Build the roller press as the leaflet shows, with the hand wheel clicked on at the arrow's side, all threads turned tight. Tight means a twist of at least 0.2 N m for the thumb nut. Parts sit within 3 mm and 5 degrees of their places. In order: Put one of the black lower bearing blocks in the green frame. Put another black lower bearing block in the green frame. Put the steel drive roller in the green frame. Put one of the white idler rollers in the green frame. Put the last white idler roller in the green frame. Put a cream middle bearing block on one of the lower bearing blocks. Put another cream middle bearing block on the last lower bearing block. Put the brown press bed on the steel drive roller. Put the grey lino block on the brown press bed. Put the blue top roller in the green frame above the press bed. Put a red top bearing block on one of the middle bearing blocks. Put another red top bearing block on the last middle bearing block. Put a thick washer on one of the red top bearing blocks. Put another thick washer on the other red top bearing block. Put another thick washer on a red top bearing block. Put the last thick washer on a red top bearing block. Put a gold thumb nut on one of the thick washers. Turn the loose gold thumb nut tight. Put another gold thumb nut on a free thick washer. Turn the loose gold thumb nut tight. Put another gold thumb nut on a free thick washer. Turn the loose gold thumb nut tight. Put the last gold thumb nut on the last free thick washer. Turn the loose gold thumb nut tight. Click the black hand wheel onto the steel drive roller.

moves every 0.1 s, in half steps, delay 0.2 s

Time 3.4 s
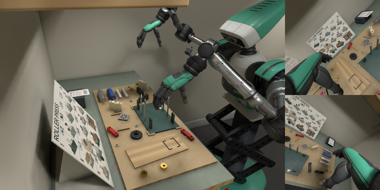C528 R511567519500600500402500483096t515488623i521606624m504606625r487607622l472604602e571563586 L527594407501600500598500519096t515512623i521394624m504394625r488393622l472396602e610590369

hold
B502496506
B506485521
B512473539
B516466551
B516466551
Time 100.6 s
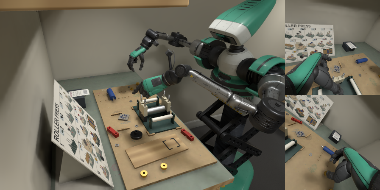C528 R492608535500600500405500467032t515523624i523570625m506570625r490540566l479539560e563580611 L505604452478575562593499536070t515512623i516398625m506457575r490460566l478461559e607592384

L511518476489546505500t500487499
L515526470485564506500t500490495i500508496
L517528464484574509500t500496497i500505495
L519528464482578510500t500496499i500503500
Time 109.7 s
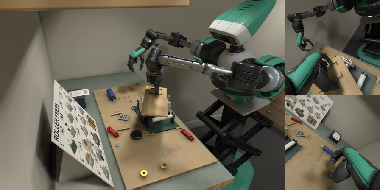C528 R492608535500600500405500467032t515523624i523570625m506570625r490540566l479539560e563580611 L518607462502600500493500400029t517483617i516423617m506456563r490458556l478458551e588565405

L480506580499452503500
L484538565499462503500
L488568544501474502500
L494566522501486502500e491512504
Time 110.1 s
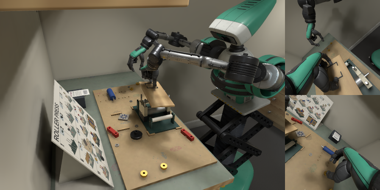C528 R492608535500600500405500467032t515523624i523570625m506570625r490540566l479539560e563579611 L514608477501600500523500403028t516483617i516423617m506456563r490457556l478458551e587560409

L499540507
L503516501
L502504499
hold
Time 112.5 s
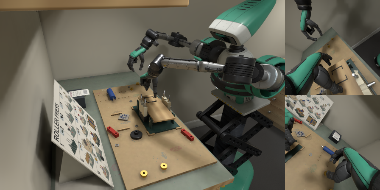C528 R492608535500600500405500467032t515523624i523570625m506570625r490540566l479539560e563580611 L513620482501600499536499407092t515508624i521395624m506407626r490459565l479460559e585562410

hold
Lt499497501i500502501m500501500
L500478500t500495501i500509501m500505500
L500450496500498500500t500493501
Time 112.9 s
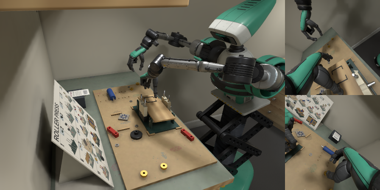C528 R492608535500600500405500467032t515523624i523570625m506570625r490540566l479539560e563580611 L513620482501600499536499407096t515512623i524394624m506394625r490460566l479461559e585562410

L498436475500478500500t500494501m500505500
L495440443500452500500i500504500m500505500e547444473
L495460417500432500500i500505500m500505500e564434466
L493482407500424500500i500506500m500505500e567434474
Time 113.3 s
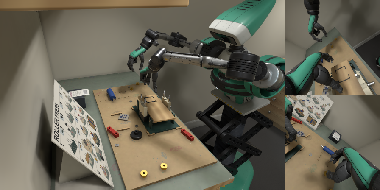C528 R492608535500600500405500467032t515523624i523570625m506570625r490540566l479539560e563580611 L512611479501600499545499411088t515505624i524404625m506400625r490460566l479461559e587559409

L492496405500420500500i500505500m500505500
L492498404500420500500t500502499i500505500m500505500e554452490
L492500404498420501500t500506499i500505500m500505500e543476484
L492500404498420501500i500505500m500505500e527498477
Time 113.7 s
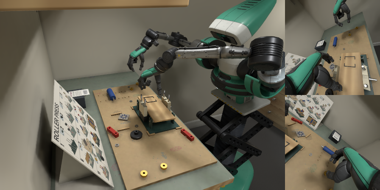C528 R492608535500600500405500467032t515523624i523570625m506570625r490540566l479539560e563580611 L511607460501600500585499448079t515503625i524410625m506407625r490460566l479461559e600545404

L492500404498418501500i500505500m500505500e519510474
L492500405498418501500i500505500m500505500e506524473
L492530419498430501500i500505500m500505500e491536478
L493566438498448501500i500505500m500505500
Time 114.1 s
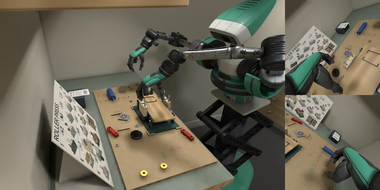C528 R492608535500600500405500467032t515523624i523570625m506570625r490540566l479539560e563580611 L510607440500600501600500503079t515508624i524416625m506413625r490460566l479461559e608544400

L496596465497468499500i500505500m500505500
L498600486i500505500m500505500e475548487
L499582498i500505500m500505500
L502556499i500505500m500505500
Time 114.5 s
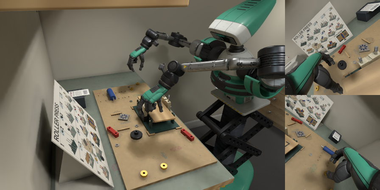C528 R492608535500600500405500467032t515523624i523570625m506570625r490540566l479539560e563580611 L509621429500600500594500535073t515508624i524423625m506419625r490460566l479461559e605550397

L503530501i500505500m500505500
Li500505500m500505500
Li500505500m500505500
Li500505500m500505500
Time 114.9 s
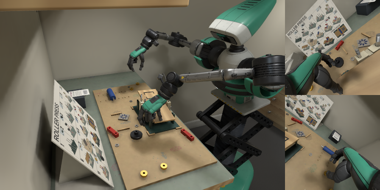C528 R492608535500600500405500467032t515523624i523570625m506570625r490540566l479539560e563580611 L509631429500600500594500535067t514509624i524429625m506425625r490460566l479461559e602557395

Li500505500m500505500
Li500505500m500505500
L503504501i500505500m500505500
L507504501i500505500m500505500
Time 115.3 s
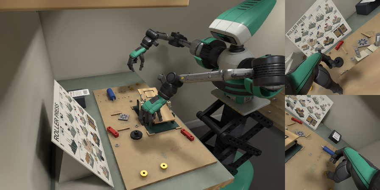C528 R492608535500600500405500467032t515523624i523570625m506570625r490540566l479539560e563580611 L509631429501600500594499535061t514509624i524435625m506431625r490460566l479461559e602557395

L510504502i500505500m500505500
L512504503i500505500m500505500
L500500500500500500500m500505500
Lm500505500
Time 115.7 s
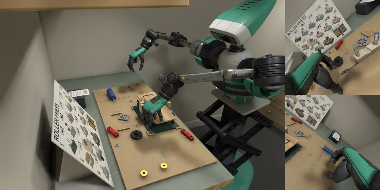C528 R492608535500600500405500467032t515523624i523570625m506570625r490540566l479539560e563580611 L510631429501600500594500535055t514509624i524441626m506437625r490460566l479461559e602557394

L496502500t501496501i500501499m500501499
Lt501492502i499502499m500501499r500500498l500500498
Lr500500497
Ll500500497
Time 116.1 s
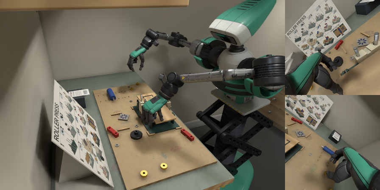C528 R492608535500600500405500467032t515523624i523570625m506570625r490540566l479539560e563580611 L510631429501600500594499535052t514510624i524444625m506442625r490460566l479461559e602557394

Lt501492502i500502500m500501500r500500497
Lt501481503i499506498m500506498l500499498
L495498498t502468502i498512495m499511495r500499497l500499498
L492492497t502462500i497513494m499513493r500500497l501499498
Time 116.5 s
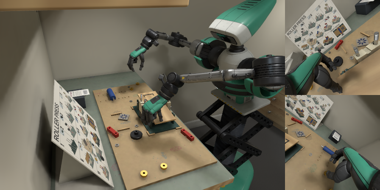C528 R492608535500600500405500467032t515523624i523570625m506570625r490540566l479539560e563580611 L510631429501600500594499535047t514506625i523446625m506442624r491460563l478460556e602557394

L492478497t503470498r500500497l501499498
L497462499t502482496m500505498r499500497l500499498
L500452500t502479489i501499500l500500498
L500450500t501487492i501498501m500499502r500499498l500500498
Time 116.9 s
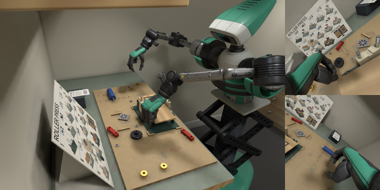C528 R492608535500600500405500467032t515523624i523570625m506570625r490540566l479539560e563580611 L509630429501600500594499535000t515471626i520459619m505455618r491460560l479459554e602557395

L500466500t500496500i503486506m501487507r500500508l501502507
Lt500500501m501489506r500500508l500502507
Li502491503r500500505l500501504
Lt501490497i500503499m500503499r500499499l500500499
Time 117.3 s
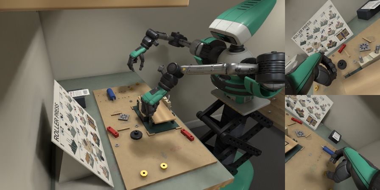C528 R492608535500600500405500467032t515523624i523570625m506570625r490540566l479539560e563580611 L509621429500600500594500535000t515463622i522450623m506450622r490460561l479460556e604554395

R504500498t500503500i500498500m500498500 L504498498t502478492i498511496m499509496r500500497
R517506484t500505500i500495500m500495500 L515494485t503473488i497513495m499512494r500500497l501499498e518494490
R533514466t500505500 L531490465t503482491i498509495m499508495r500500497l501499498e540492476
R556524442t500505500i500495500m500495500 L550482444t499509504i501495502m501494503r500501503l500501502
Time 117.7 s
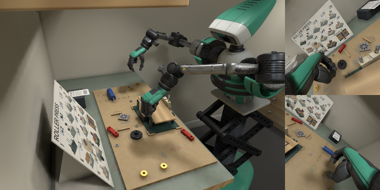C528 R493608535500600500405500467030t515524624i523569625m506569625r490540566l479539560e563580611 L509620428501600500594500535000t516455621i523448624m506449623r490460562l479461557e604554394

R571530426t500504500i500495500m500495500 L565478427t499510504m500493503r500501503l500501504
R580534418t500504500i500495500m500495500 L570474420t499509503i501495502e590532442
R580534418t500504500i500495500m500495500 L572474419i500498500m500497501r500500502
R578534419502498499500t500504500i500495500m500495500 L570474420500500500500
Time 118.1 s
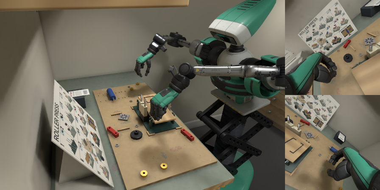C528 R502612524500600500405500468019t515530624i523564625m506563625r490540566l479539560e561579609 L518617418500600500594500535000t515459623i524445625m506446624r490460564l479461558e616554387

R577536420t500505500i500496500e448488450 L571474422
R563546434t500501500i500499500m500499500e455490452 L571476422t500499501i500501500r500499501
R546558454t500509497i499495498m500496498r500500499l500500499 L571476422e583556480
R525552476t500502500i500499500m500499500r500500501l500500499 L558478436
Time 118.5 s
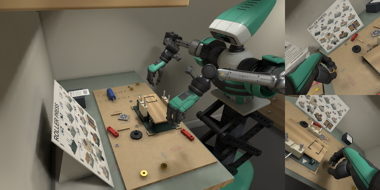C528 R519620507500600501406500467008t515534624i523558626m506557625r490540566l479539560e552578601 L533612402499600500594501535005t515463624i524443625m506443625r490461565l479461560e636563378

R509540492t501510497i500495498m500496498r500500499 L541486454
R500522500t502515494i499493497m500493497r500500497l500500497 L520492476
Rt499498501i501501501m500501501r500500501l500500501 L507496491
Rr500500501
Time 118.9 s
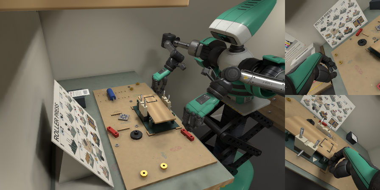C528 R525630501500600501406500467000t516542623i523554624m506554624r490540565l479539559e547579595 L546608389499600500594500535004t515463625i524444625m506443625r490460566l479461560e650573375

Rm500504502l500500502
Ri500501500
R497498499
R492498497
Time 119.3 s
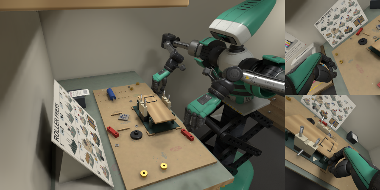C528 R525631501500600501406500467003t515538624i524556626m506556625r490540566l478539560e547579595 L546608388500600500594500535004t515462625i524444625m506443625r490460566l479461560e651573375

R490498498
R490498498
R493498499
R495498498
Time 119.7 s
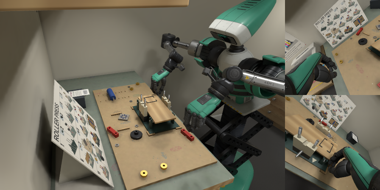C528 R524631501500600501406500467003t515538624i524556625m506556625r490540566l478539560e547579595 L546608388500600500594500535004t515462625i524444625m506443625r490460566l479461560e651573375

R497500499
hold
R500500500
hold
hold
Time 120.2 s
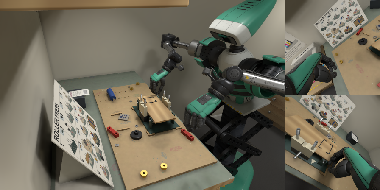C528 R522631500500600501406500467003t515538624i524556625m506556625r490540566l478539560e547579594 L546608388500600500594500535004t515462625i524444625m506443625r490460566l479461560e651573375

R503492501i500501500
R508478503
R508458503
R505438502
R500420500
R500406500e503462497
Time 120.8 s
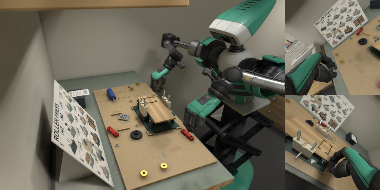C528 R523626501500600501406500467004t515538624i524556625m506556625r490540566l478539560e547578595 L546608388500600500594500535004t515462625i524444625m506443625r490460566l479461560e651573375

R500412500
R500430500
R500458500
R500482500
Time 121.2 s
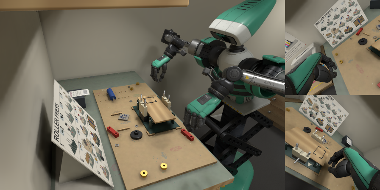C528 R523609501500600500406500467004t515538624i524557625m506556625r490540566l478539560e548571594 L546608388500600500594500535004t515462625i524444625m506443625r490460566l479461560e651573375

hold
hold
hold
hold
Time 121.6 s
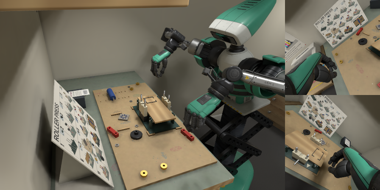C528 R524603501500600501406500467004t515538624i524557625m506556625r490540566l478539560e548570593 L546608388500600500594500535004t515462625i524444625m506443625r490460566l479461560e651573375

Rt500497500i500503501m500499499
Rt500486503i500516504m499492492
Rt500469503i498532503m499484473
Rt501460500i495540499m500487458
Rt501463496i495533495m501495463
Ri494519495m501503476
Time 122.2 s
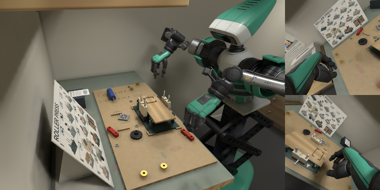C528 R523603501500600501406500467029t514518628i523579629m505543607r490540566l478539560e548570593 L546608388500600500594500535004t515462625i524444625m506443625r490460566l479461560e651573375

Ri495507497
hold
hold
R481510486500488500500t500505501i500499500
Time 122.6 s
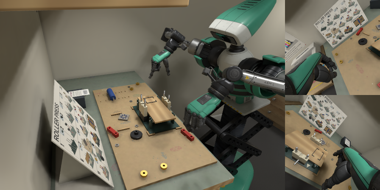C528 R523603501500600501406500467069t515489623i516601625m506543575r490540566l478539560e548570593 L546608388500600500594500535004t515462625i524444625m506443625r490460566l479461560e651573375

R459524470500474500500t500511501i500494500
R437538453499462498500t500515501i500490500
R421546442498452501500t500513497e477520471
R413552435498446501500t500510493i500491492e473518462
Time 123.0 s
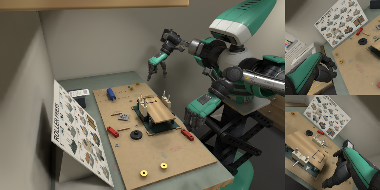C528 R518607497500600501410501456059t515496624i515596626m506544575r490540566l478539560e547571592 L546608388500600500594500535004t515462625i524444625m506443625r490460566l479461560e651573375

R413552435498446501500t500507499i500495500m500500499
R413550435496446502500t500498501i500500498
R413552435496446502500t500500497i500500496
R411552434497446503500t500507497i500493498r500500499l501500499
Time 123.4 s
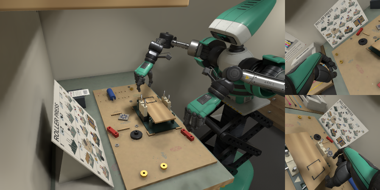C528 R503616485501600502429502429041t515508620i515585622m506544575r490540566l478539560e541575584 L546608388500600500594500535004t515462625i524444625m506443625r490460566l479461560e651573375

R412554435497446503500t500500498i500500497r500500501l501500500
R418560439497450503500t500501500i500499500r500500501
R430568447498456501500t500507499i501493498m500500498r500500499l500500499
R457566466498472501500t500499497i500501498m500500501r500501500l500500501
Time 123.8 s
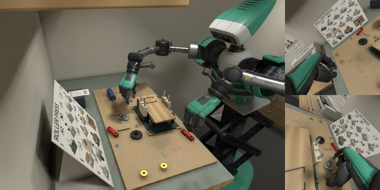C528 R483629471501600501466502406039t515510620i515584620m506544574r490540566l479539559e534583567 L546608388500600500594500535004t515462625i524444625m506443625r490460566l479461560e651573375

R485556485t500504499i500497500m500500499r500500499l500500499
R497532497t500508499i500493499m500500497r500500497l500500498e501510497
Rt499497499i499503499m500500501r500500501l500500501
Rm500500502r500500501l500500501
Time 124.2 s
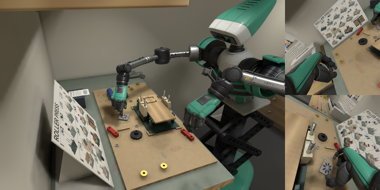C528 R476641465501600501482501402035t515513618i515581619m506544573r490540566l479539559e533592550 L546608388500600500594500535004t515462625i524444625m506443625r490460566l479461560e651573375

Rt499491499
Rt500495502i500506504
Rt500496505i500504505
hold
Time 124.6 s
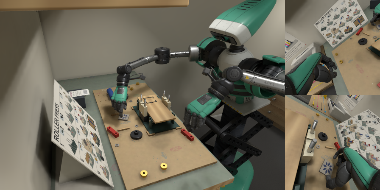C528 R476642464501600501481501402040t514509617i515585618m506544574r490540566l479539559e533592550 L546608388500600500594500535004t515462625i524444625m506443625r490460566l479461560e651573375

hold
hold
Rt500499500
hold
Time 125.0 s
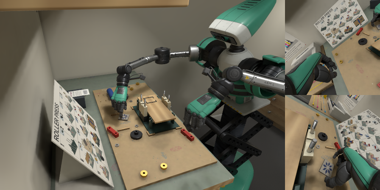C528 R476642465501600501481501402045t515506622i515588623m506544574r490540566l479539559e533592551 L546608388500600500594500535004t515462625i524444625m506443625r490460566l479461560e651573375

hold
Rt500503496i500497495
Rt501505500i501496500
Rt501512500i501489499m500500498r500500498l500500498
Rt500501497i500500498m501500500r499500500l501500500
Rt500506497i500495498m500500499r500500499l500500499
Rt501511497i501490498m500500497r500501498l500501498
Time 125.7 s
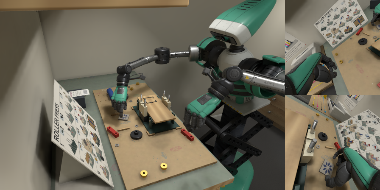C528 R476642465501600501481501402039t515510621i515584622m506544574r490540566l479539559e533592551 L546608388500600500594500535004t515462625i524444625m506443625r490460566l479461560e651573375

Rt500498500i500501500m500500501r500500501l500500501
Rt500493499i500507499
Rr500500502l500500502
R502506499
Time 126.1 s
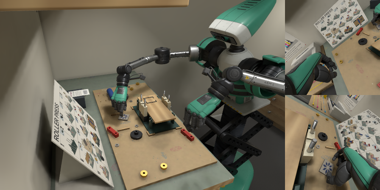C528 R476642465501600501481501402025t516519618i516575619m506544572r490541564l478539558e533592551 L546608388500600500594500535004t515462625i524444625m506443625r490460566l479461560e651573375

R502518499501500502500i500501499
R502526499
R500528500
R500520500
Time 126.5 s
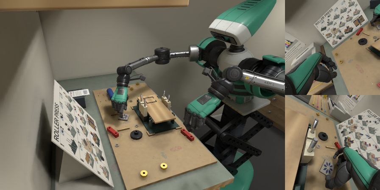C528 R476643464500600501481501402040t515509618i515585618m507544574r490540566l478539560e533592550 L546608388500600500594500535004t515462625i524444625m506443625r490460566l479461560e651573375

R500510500
hold
hold
hold
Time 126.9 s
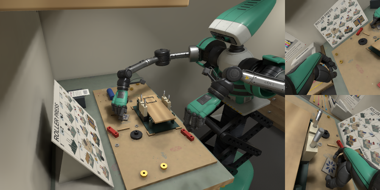C528 R476648464500600501481501402040t515509617i515585618m507544574r490540566l478539560e533594550 L546608388500600500594500535004t515462625i524444625m506443625r490460566l479461560e651573375

hold
R500502500
R500506500
R500508500
R500508500
R501506502
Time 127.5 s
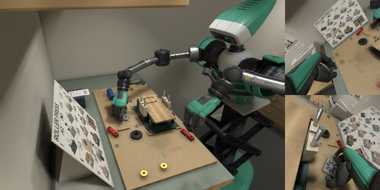C528 R476649464500600501481501402040t515509617i515585618m507544574r490540566l478539560e533595550 L546608388500600500594500535004t515462625i524444625m506443625r490460566l479461560e651573375

R501498502
R500498500
Rt500499499
hold
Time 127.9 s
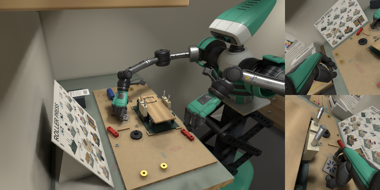C528 R476649464500600501481501402040t515509617i515585618m507544574r490540566l478539560e533595550 L546608388500600500594500535004t515462625i524444625m506443625r490460566l479461560e651573375

Rt500499500
hold
R501502502t500502499i500499500
R501508502t500506499i500495500m500500499r500500499l501500499
R500512500t500504494i500496493m499500500r500499500l501500500
R500514500t500503499i500498500
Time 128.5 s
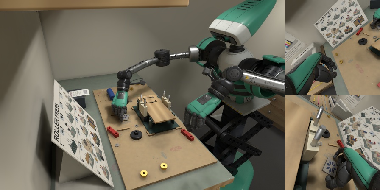C528 R476649464500600501481501402041t515508617i515585618m507544574r490540566l478539560e533595550 L546608388500600500594500535004t515462625i524444625m506443625r490460566l479461560e651573375

R501514502500500500500t500504500i500495500m500500498r500500499l500500499
Rt501509499i501492499m500500497r500500497l500500497
Rt501510498i501492497
Rm500500497r500500497l501500497
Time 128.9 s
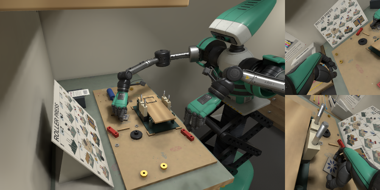C528 R476650464500600501481501402036t515511613i515580615m506544574r490540566l479539559e533596550 L547608388500600500594500535004t515462625i524444625m506443625r490460566l479461560e651573375

Ri500497499m500500497r500500497
Rt500507499i500498499m500500497l501501498
Rm500500497r500500497l500500498
Rt500508499i500498499m500500497l500500498
